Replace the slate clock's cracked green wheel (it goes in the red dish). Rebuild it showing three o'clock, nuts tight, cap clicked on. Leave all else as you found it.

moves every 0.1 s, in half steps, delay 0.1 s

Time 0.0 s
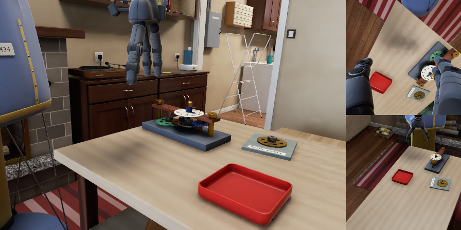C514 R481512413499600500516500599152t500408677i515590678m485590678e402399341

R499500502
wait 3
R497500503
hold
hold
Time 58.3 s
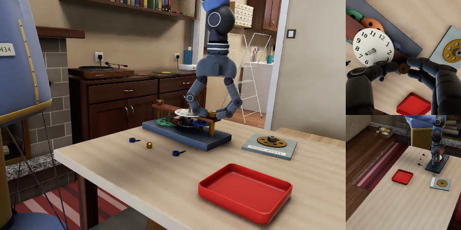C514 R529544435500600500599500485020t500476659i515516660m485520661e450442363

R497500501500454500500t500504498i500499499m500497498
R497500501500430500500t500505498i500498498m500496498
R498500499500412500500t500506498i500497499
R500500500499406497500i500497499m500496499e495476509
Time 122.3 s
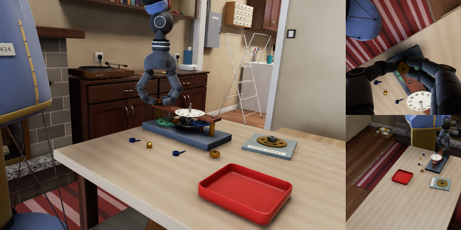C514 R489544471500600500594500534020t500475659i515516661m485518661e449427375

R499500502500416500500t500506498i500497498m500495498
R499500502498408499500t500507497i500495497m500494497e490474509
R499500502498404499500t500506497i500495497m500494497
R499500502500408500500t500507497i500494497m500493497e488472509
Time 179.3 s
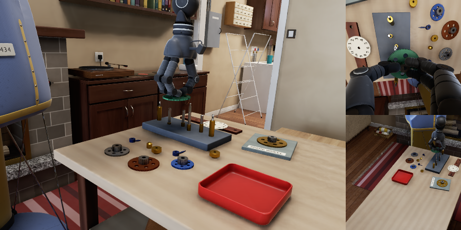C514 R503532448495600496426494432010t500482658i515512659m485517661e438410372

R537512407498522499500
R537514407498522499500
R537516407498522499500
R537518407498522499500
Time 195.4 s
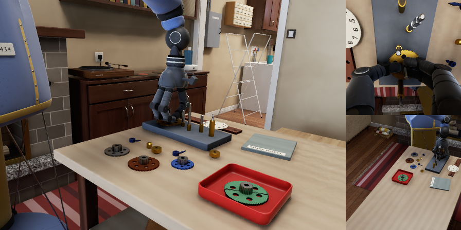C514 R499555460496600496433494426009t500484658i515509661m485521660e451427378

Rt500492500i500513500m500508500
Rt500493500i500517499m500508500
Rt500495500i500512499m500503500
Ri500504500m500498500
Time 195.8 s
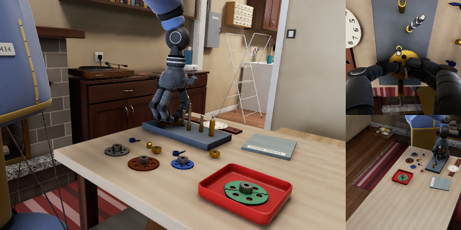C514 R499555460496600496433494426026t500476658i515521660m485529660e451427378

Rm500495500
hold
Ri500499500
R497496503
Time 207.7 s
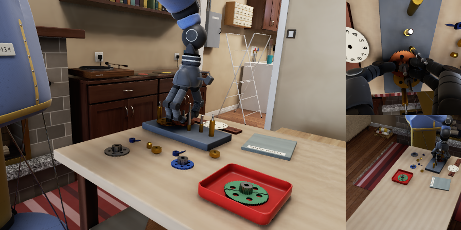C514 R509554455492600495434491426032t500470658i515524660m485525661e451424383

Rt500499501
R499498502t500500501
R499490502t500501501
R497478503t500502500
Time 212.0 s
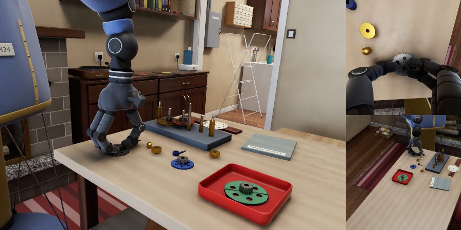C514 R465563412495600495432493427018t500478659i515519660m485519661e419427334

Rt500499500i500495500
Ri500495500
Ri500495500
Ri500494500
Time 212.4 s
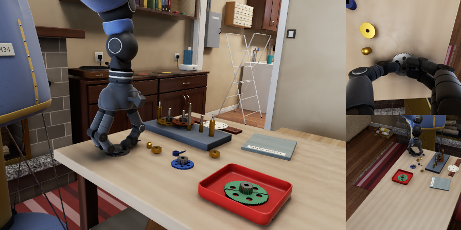C514 R465563412495600495432493427014t500479659i515514660m485518660e419427334

Ri500494500
Rt500504498i500498498m500498499
Rt500508497i500497497m500495498
Rt500510496i500496496m500493497
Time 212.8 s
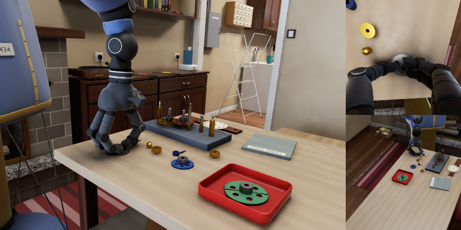C514 R465563412495600495432493427012t500479659i515508661m485518660e419427334

Rt500506497i500497498m500494498
R499494502t500505498
R501486503
R506474508t500506498i500498500m500493497e492478506
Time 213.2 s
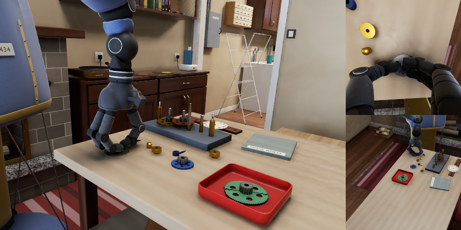C514 R465563412495600495432493427008t500482658i515507659m485518660e419427334

R514466514m500492497
R531456526t500506497i500497499
R547450536t500507496m500491496
R560448545t500508496i500496498m500490495
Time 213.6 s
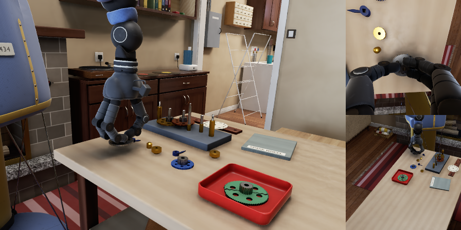C514 R469555414495600495432494427008t500482659i515507659m485518661e420422337

R565450549e527468556
R569452550e529468561
R569454550498498499500
R569458552
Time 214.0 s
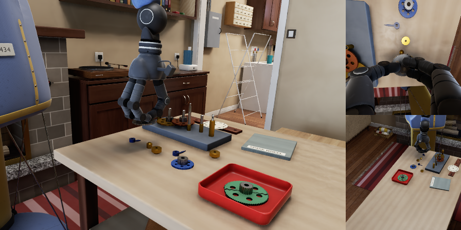C514 R482545423495600495432493427008t500482659i515507659m485518661e426415350

R570462553
R570464553
R570466553
R565474549501498498500e529490563
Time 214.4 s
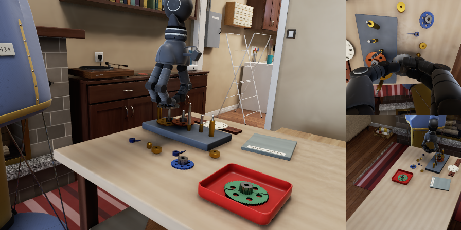C514 R498536434495600494433492427008t500482659i515507659m485518661e434412365

R557484543e525494556
R540498531i500498499m500489494e522504540
R523510519e515508522
R510510508
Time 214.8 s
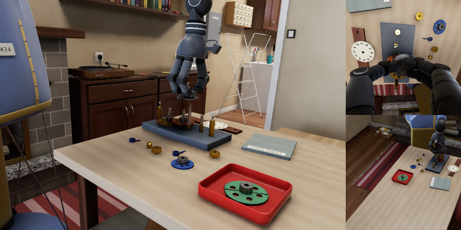C514 R513531445495600495433492426008t500482659i515507659m485518661e441411377

hold
R497500501
hold
hold
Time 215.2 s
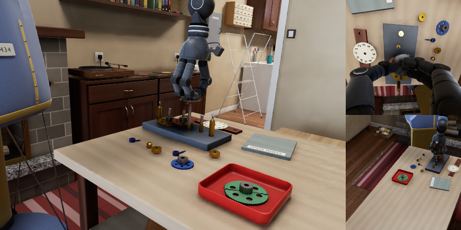C514 R514533445495600495433493426008t500482659i515507659m485518661e442412378

R499506502501500503500
R500510500501500504500
R500512500t500508495i500499500
R499512502
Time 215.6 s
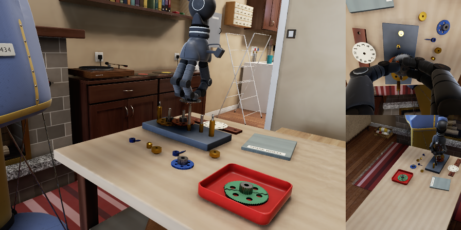C514 R514534445494600495433492426008t500482659i515507659m485518661e443413378

R497514501
R497516501
R499522502
R499528502
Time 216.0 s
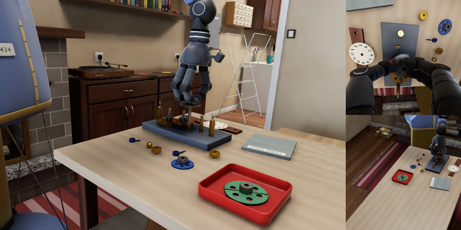C514 R514537445493600495433492426008t500482658i515507660m485518661e444415378

R497532503
R497532503
R499530502
R499530502i500499500m500488493
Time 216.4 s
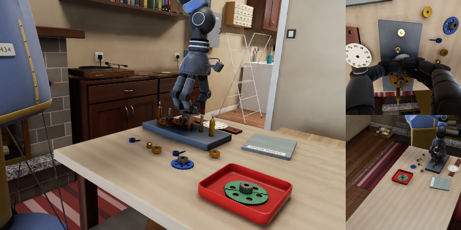C514 R514544445493600495433492426008t500482658i515507660m485518661e446419378

R497530501
R499530502
R499520502
R499512502
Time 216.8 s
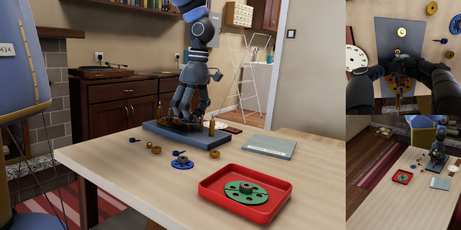C514 R514550445493600495433492426008t500482658i515507660m485518660e448423377

hold
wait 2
Rt500504498m500494497
Rt500500501i500499500m500499500
Rt500498500i500502500m500501500
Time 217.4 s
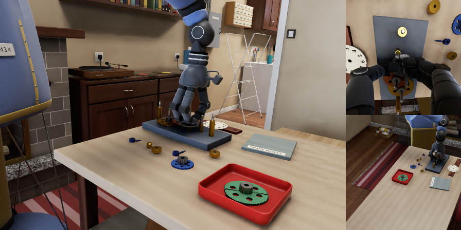C514 R514552445493600495433492426008t500482658i515507660m485518660e449424377

Rt500497500i500503500m500503500
Rt500496499i500505500m500504500
Rt500493499i500513500m500508499
Rt500492500i500515500
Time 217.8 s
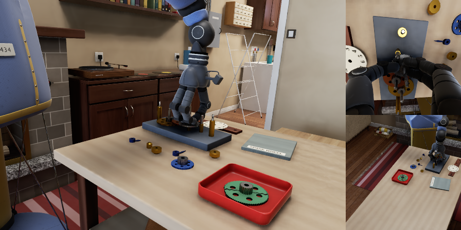C514 R515552445493600495433492426014t500479659i515510660m485521661e449424377

Rt500497500m500503499
Ri500506500m500499500
hold
hold
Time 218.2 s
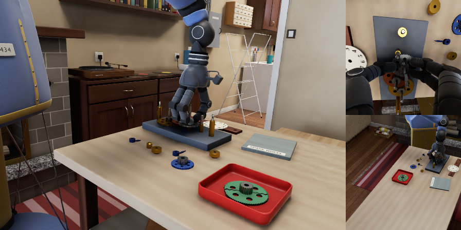C514 R515552445493600495433492426029t500473658i515524660m485526660e449424377

hold
R497496503
R497490503
R497480501e492482504
R499468502
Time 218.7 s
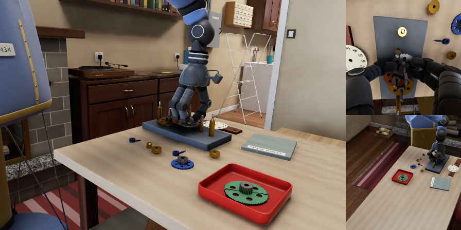C514 R514551445493600495433492426028t500474658i515525660m485525660e448423377

R499454502
R499446502
R498448499
R497456490
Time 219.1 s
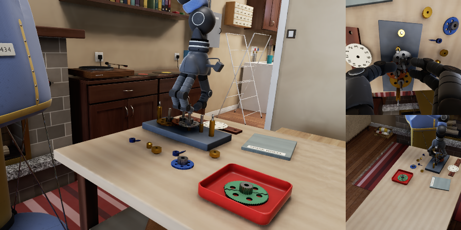C514 R514543445494600495433492426028t500474658i515525660m485525660e445417378

R495474473
R493490449
R490506426500502500500e473498450
R488522415e471504443
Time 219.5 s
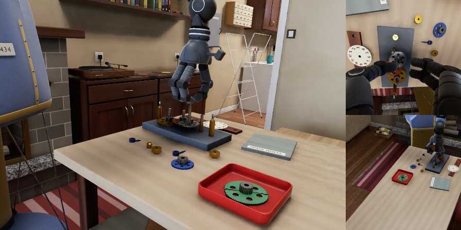C514 R514535438494600495433492426028t500474658i515525660m485525660e441414373

R487532411e474512442
R488538413499500497500
R488542413499502497500
R488544415
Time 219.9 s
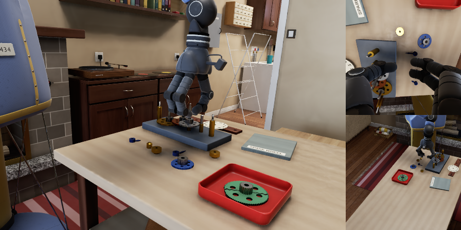C514 R511541418494600496433493426028t500474658i515525660m485525660e434416360

R489544422498502499500
R490544433e486540450
R491538448e490546452
R495532466
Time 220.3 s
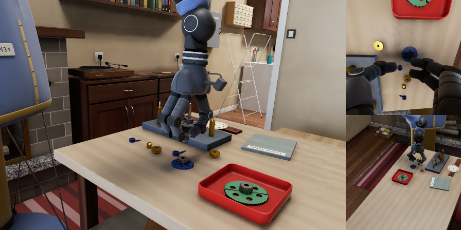C514 R509551401495600496432493427028t500474658i515525660m485525660e430424347

R499520485499500497500
hold
R497500501
hold
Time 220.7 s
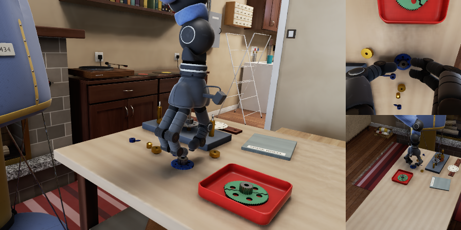C514 R509556396495600495432494427028t500474658i515525660m485525660e429428343

hold
R496504505
R495506507
R496510505
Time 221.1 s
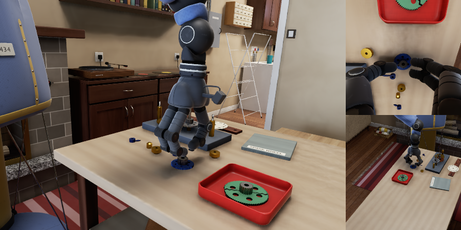C514 R508556396496600495432493427028t500474658i515525660m485525660e429428342

R497516503
R497524503
R497526503
R497522501
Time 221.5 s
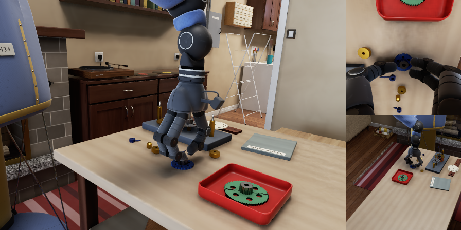C514 R508560396496600495432493427028t500474658i515525660m485525660e430430342

R499516502
R499508502
hold
Rt500500501
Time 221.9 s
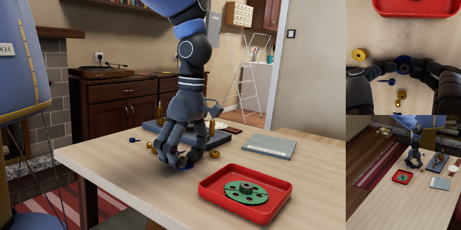C514 R508563396496600495432493427028t500474658i515525660m485525660e431433342

hold
Rt500505501i500496500m500496500
Rt500505500i500495500m500495500
Rm500495500
Rt500503500i500495500m500499500
Ri500495500m500501500
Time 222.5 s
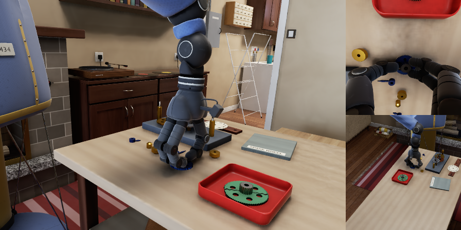C514 R508563396496600495432494427020t500478658i515521660m485521660e431433342

Rt500503500i500495500
Rt500503500i500501500
Rt500503500
Rt500503500
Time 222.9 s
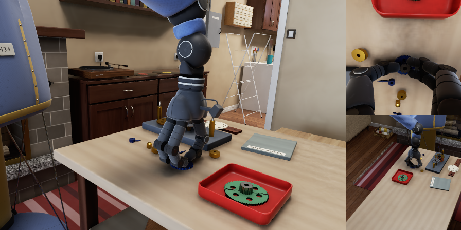C514 R508563396496600495432494427016t500481658i515517660m485522660e431433342

Rt500503500
Rt500503500
Rt500499499i500498499m500498499
Rt500502498i500496498m500495498
Rt500505497i500493497m500493497
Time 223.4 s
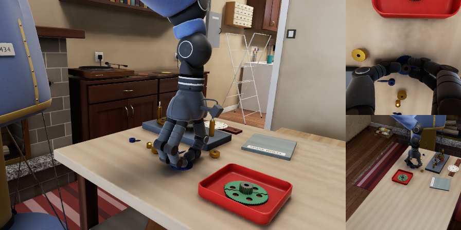C514 R508563396496600495432494427014t500485658i515519660m485523660e431433342

Rt500506496m500493497
R499492504t500506497
R499484504m500493497
R501474509t500506497
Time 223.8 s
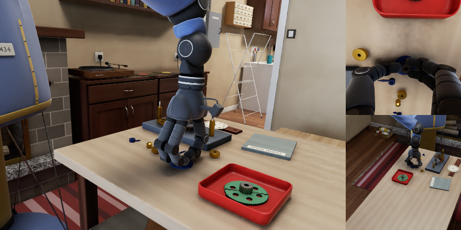C514 R508562396496600495432494427010t500485657i515515658m485521660e431432342

R504466518
R509456539m500492497
R517448559
R523446574499498502500e526466558
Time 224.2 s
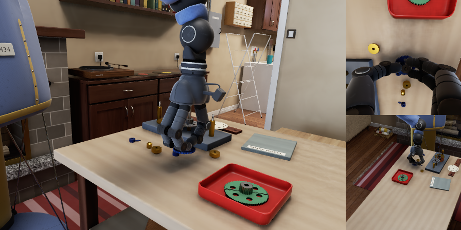C514 R510554402496600495432494427010t500485658i515514658m485521660e431429345

R524450581e530468566
R526456583e530476564
R525460585e530482564
R526464588e531484568
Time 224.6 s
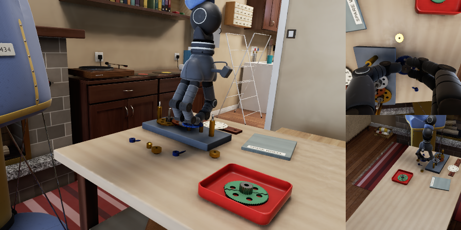C514 R515544418495600495432493427010t500485658i515514658m485521660e437422358

R526472588501498498500e533488569
R524484581
R520498569
R514514545500500500500
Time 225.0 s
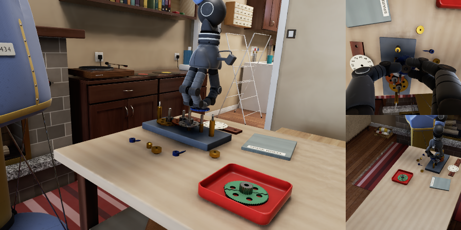C514 R521538436496600495433493426010t500485658i515514658m485521660e444419373

R505520523
R499514508
hold
hold
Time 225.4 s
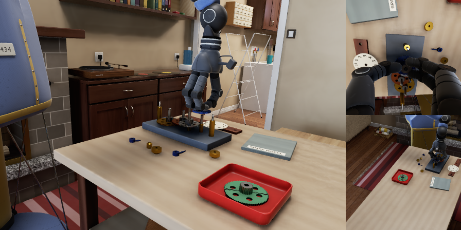C514 R523541442495600495433493426010t500485658i515514658m485521660e448422378

R501500504502500501500
R502502505504500501500t500507496i500498500
R503506503504500501500
R501508503503500503500
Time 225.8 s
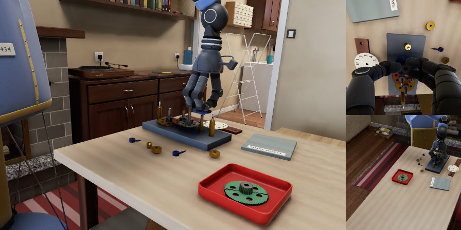C514 R524541443495600497433494426010t500485658i515514659m485521660e448422378

R499510502
R499514504m500491496
R499514504
R497514501
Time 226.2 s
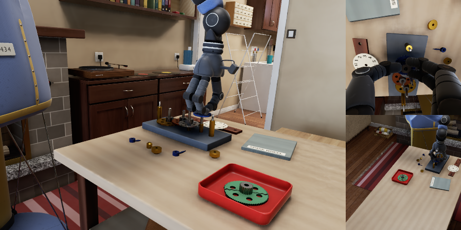C514 R524544443493600498433494426010t500486658i515514659m485521660e449424377

R497518501
R499520502
R499518504
R497518503
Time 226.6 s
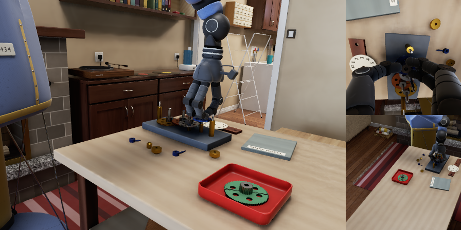C514 R524548443493600498433494426010t500486658i515514659m485521660e450427377

R497516501
R499510502
hold
hold
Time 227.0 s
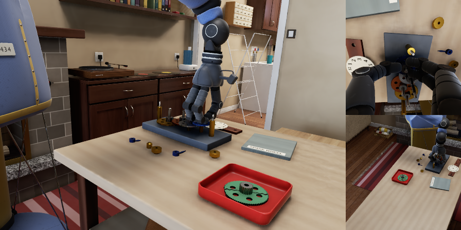C514 R524551443493600498433494426010t500486658i515514659m485521660e451429377

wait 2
Rt500503498i500499500m500495498
Rt500499500i500499500m500499500
Rt500498500i500502500m500502500
Rt500497500i500503500m500503500
Rt500496500i500505500m500504500
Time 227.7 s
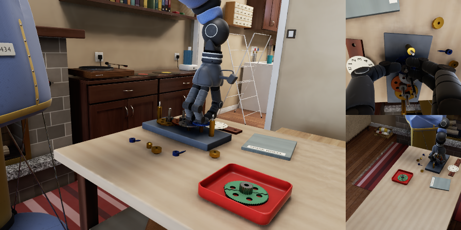C514 R524550443493600498433494426013t500484658i515515659m485523661e451429377

Rt500491500i500510500m500508499
Rt500483501i500519500m500515505
Rt500484502i500516502m500512505
Rt500489502m500505501
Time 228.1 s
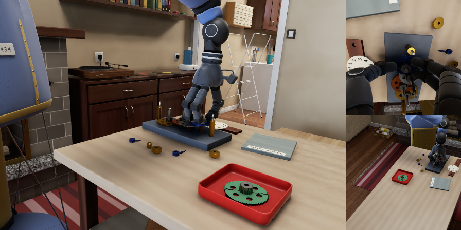C514 R524550443493600498433494426038t500471658i515529659m485533663e451429377

Rm500501498
Ri500501501
hold
R497496501
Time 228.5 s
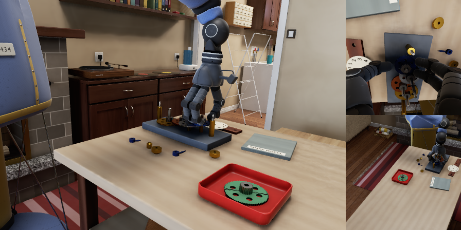C514 R524550443493600498433494426050t500463660i515536661m485536662e451429377

R497488501
R499474502
R499460502
R497450503e486466510
